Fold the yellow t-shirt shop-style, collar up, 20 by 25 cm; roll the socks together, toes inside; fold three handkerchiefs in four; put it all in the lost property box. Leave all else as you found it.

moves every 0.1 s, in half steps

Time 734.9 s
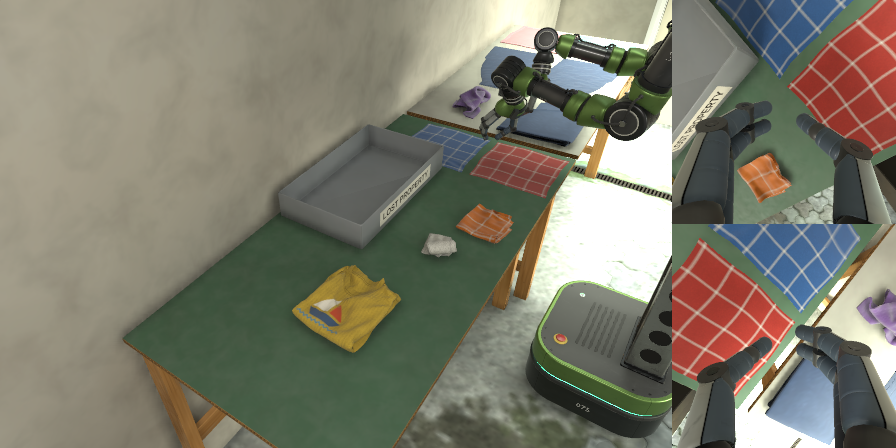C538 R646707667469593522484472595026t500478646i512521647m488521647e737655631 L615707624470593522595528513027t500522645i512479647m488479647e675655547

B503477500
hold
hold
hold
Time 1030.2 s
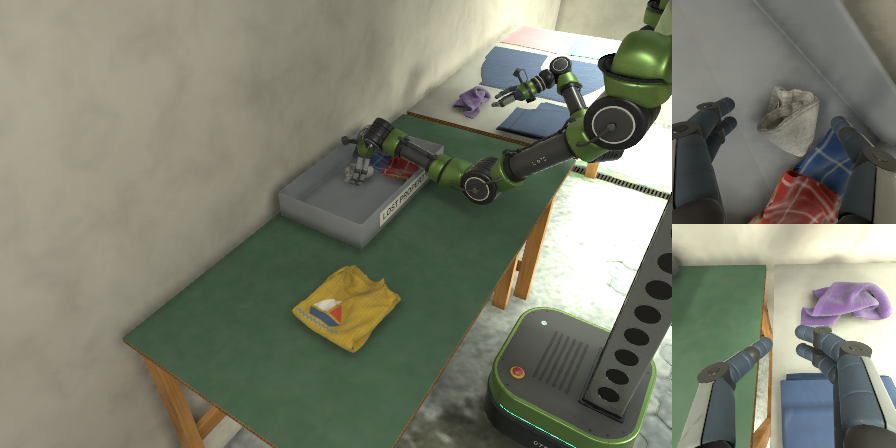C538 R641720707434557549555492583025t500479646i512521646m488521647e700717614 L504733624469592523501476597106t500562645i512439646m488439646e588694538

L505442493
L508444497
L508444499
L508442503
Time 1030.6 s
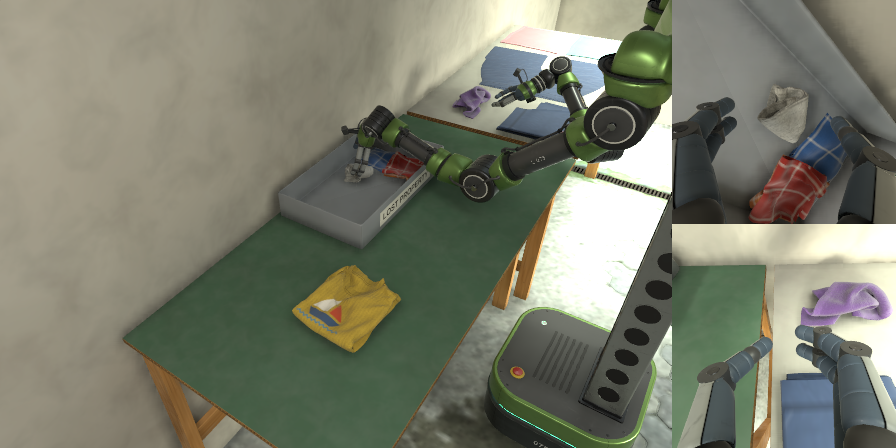C538 R641720707434557549555492583025t500479646i512521646m488521647e700717614 L505725623470593523501477597106t500562645i512439646m488439646e587693539

L510442503
L508456503
hold
hold
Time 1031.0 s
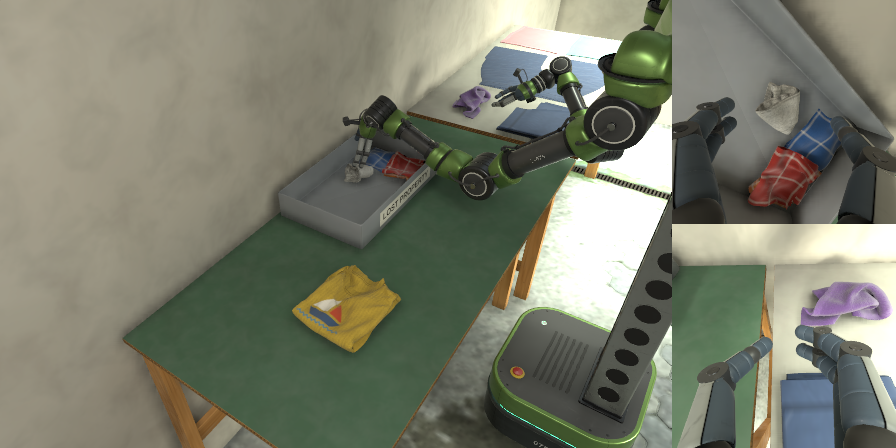C538 R641720707434557549555492583025t500479646i512521646m488521647e700717614 L506718624470593523501477597106t500562645i512439646m488439646e587692540

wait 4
L500498498
hold
hold
hold
L503500496500502502500t500496500i500505500m500505500
L507500491498504502500t500488500i500513500m500513500
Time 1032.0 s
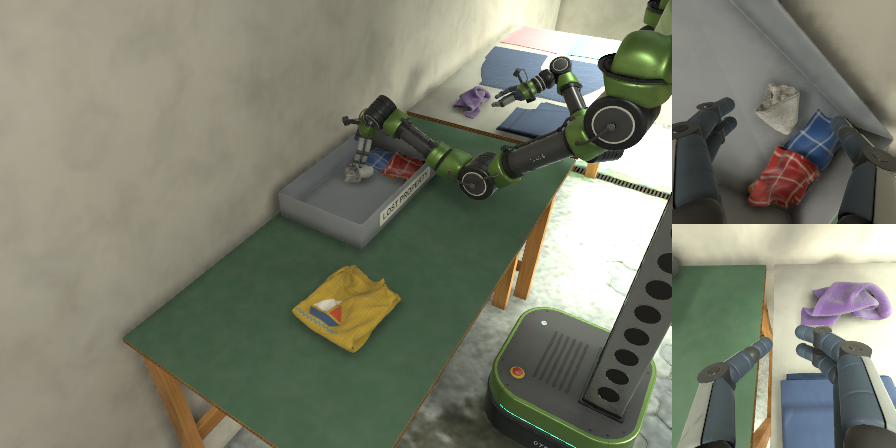C538 R641720707434557549555492583025t500479646i512521646m488521647e700717614 L506718624470593523502477597105t500562645i512440646m488440646e587692540

L511502489498506502500t500488500i500513500
L513500488498506502500t500488500i500513500m500513500
L513502488498506500500t500488500i500513500m500513500
L513504488498506500500t500488500i500513500m500512500
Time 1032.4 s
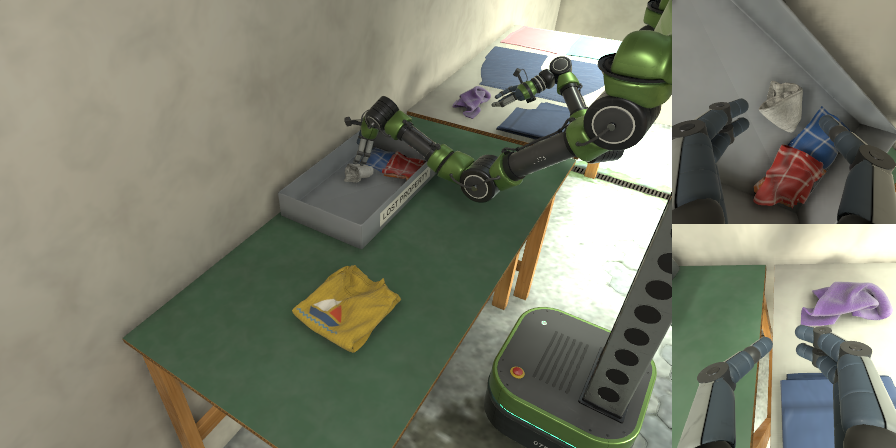C538 R641720707434557549555492583025t500479646i512521646m488521647e700717614 L508718623470593523505478597075t500547646i512456646m488455646e588694539

L513504488498506500500t500488500i500512500m500512500
L513506488498506502500t500488500i500512500m500512500
L513506488498506502500t500488500i500512500m500512500
L511506489498506502500t500488500i500512500m500512500
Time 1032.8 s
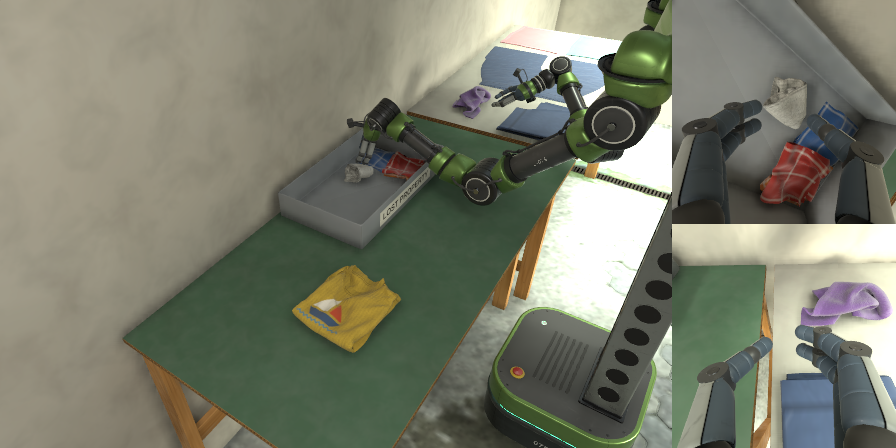C538 R641720707434557549555492583025t500479646i512521646m488521647e700717614 L510719621470593523508479597046t500533646i512470646m488469647e589695538

L511506491498506500500t500488500i500512500m500512500
L511508491498508500500t500488500i500512500m500512500
L511510491498508500500t500488500i500512500m500512500
L511510489498506502500t500497499i500501499m500502499
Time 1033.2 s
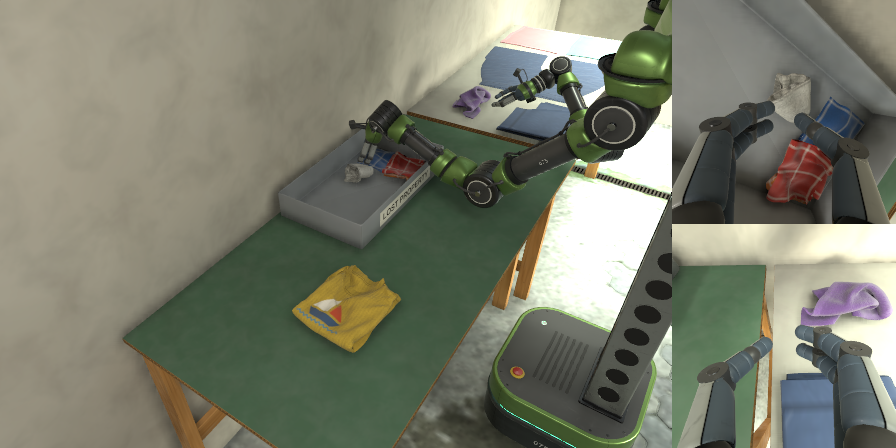C538 R641720707434557549555492583025t500479646i512521646m488521647e700717614 L511721620470593523512480597018t500518646i512483647m488483647e590696537

L509510491498506502500t500494498i500504499m500504499
L509508491498506502500t500498500i500501500m500501500
L509510493498506502500t500495499i500504500m500504500
L511510491498506502500t500493498i500506499m500506499
